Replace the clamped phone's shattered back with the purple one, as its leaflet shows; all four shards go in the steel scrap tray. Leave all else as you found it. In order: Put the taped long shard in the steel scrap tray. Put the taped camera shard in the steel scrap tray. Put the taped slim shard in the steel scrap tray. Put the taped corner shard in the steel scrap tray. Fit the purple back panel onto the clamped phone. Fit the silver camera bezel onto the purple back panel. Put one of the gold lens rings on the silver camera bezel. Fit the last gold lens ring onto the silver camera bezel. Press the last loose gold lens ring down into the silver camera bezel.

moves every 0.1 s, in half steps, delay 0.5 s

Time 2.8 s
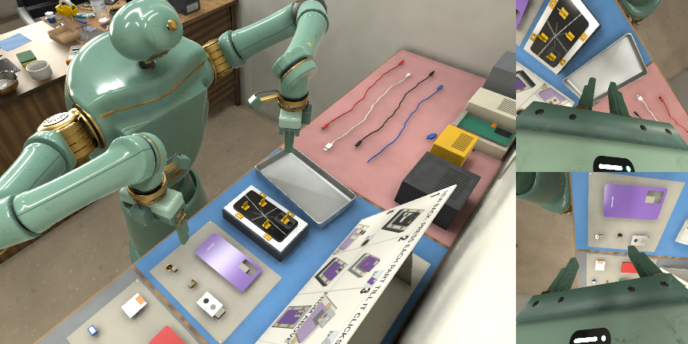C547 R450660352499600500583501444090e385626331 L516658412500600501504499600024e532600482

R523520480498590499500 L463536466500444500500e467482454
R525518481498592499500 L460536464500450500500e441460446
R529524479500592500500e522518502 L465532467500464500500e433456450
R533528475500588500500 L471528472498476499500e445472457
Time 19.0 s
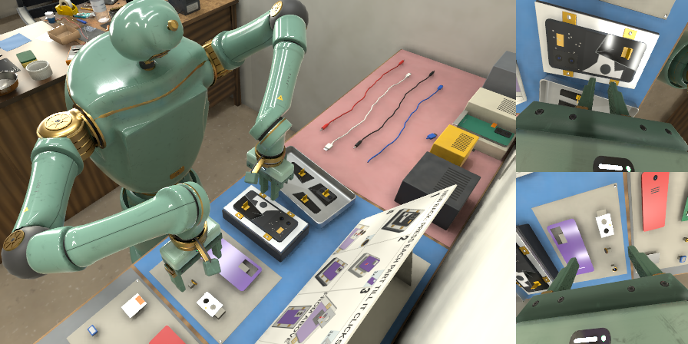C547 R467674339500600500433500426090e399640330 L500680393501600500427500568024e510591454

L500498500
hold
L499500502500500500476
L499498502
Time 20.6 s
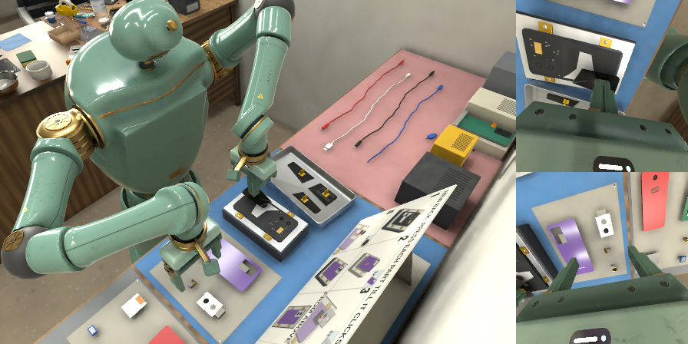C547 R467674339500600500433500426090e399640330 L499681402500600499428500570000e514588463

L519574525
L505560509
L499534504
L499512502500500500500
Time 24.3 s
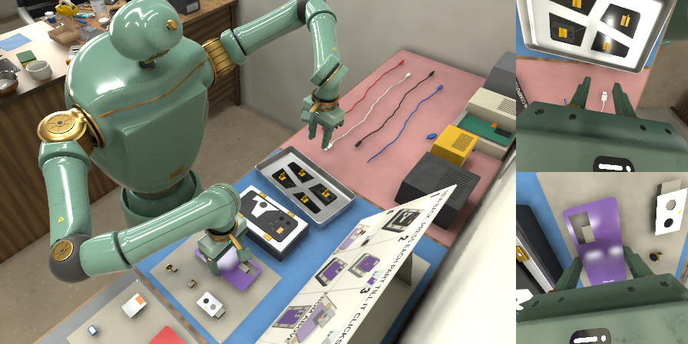C547 R479696357500600500436500423074e411653335 L541674437500600500437500578040e537608509

R539436548500502500500
R559466574500504500500
R571492588500504500500
R573500588
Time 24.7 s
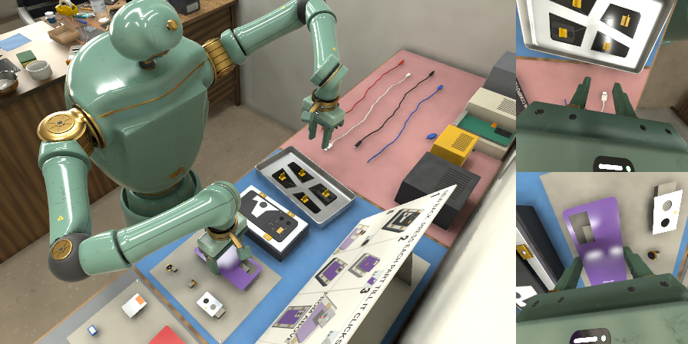C547 R479692357500600500435500424074e412649335 L541674437500600500437500578040e537608509

R560504572500502497500
R541510552
R522512530
R507506511
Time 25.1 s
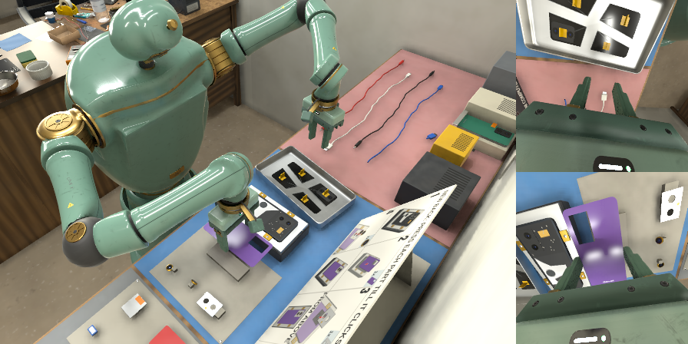C547 R490682369499600500434500425074e428643342 L541674437500600500437500578040e537608509

hold
hold
hold
R502506501
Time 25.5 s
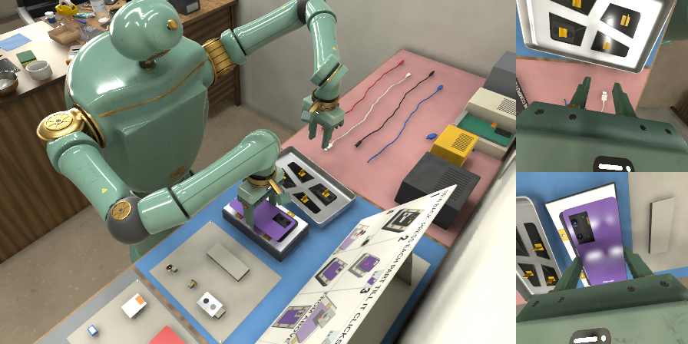C547 R501683383500600499433500426074e439644351 L541674437500600500437500578040e537608509

R502512501502500501500
R502510501
R500506500
R499504502
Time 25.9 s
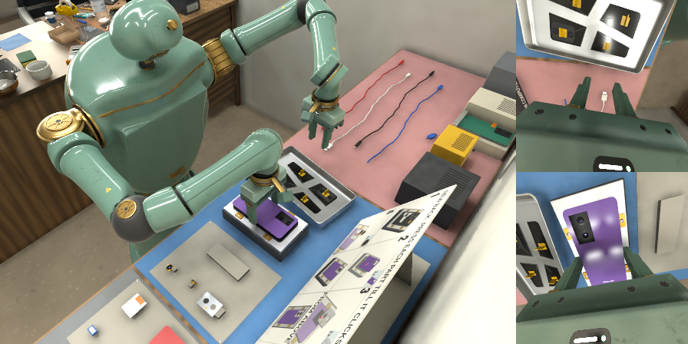C547 R502684384501600500433500426074e439644351 L541674437500600500437500578040e537608509

hold
hold
R500500500500500500514
R500500500500500500509
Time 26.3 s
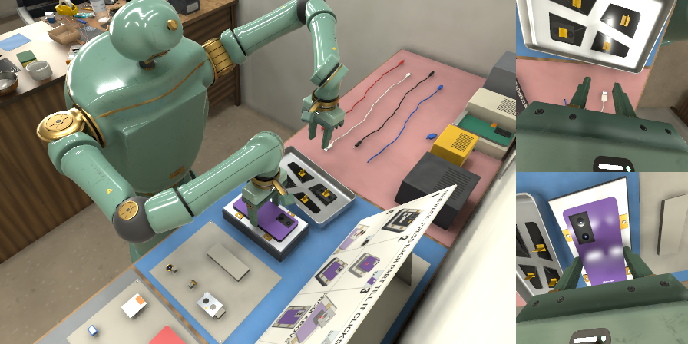C547 R503686384500600501433500426074e439645351 L541674437500600500437500578040e537608509

R499498502
R499490502
R499482502
R499486502500500500505
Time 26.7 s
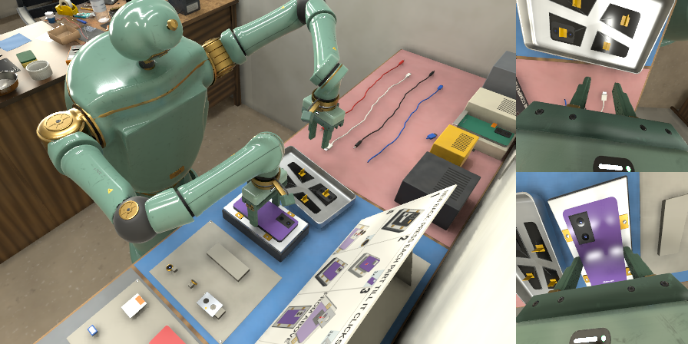C547 R502686384500600500433500426079e440645351 L541674437500600500437500578040e537608509

hold
hold
hold
hold
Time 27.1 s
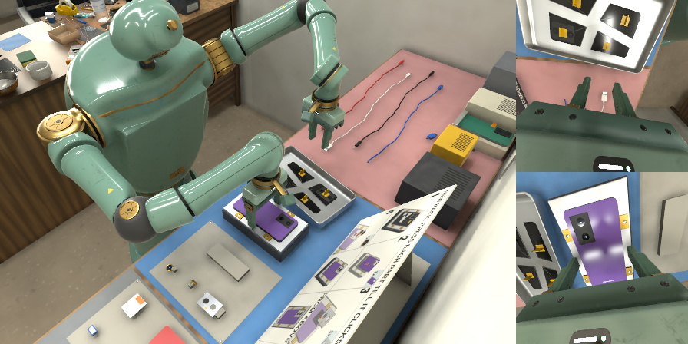C547 R502685384500600500433500426088e440644351 L541674437500600500437500578040e537608509

R500498500500500500461
hold
hold
hold
R497502500
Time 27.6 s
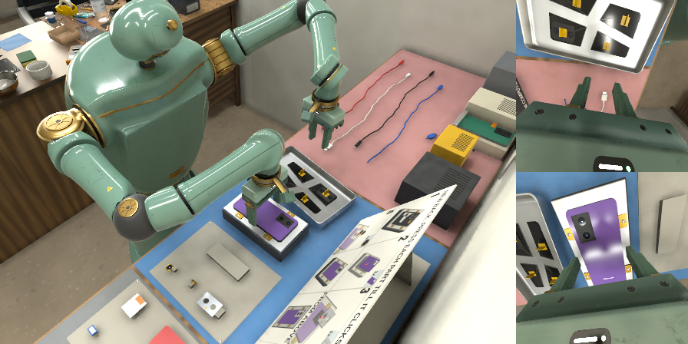C547 R502684384499600500433500426083e440644351 L541674437500600500437500578040e537608509

R497508500
R497512500500500497500
R499512502
R500508500500500500500
hold
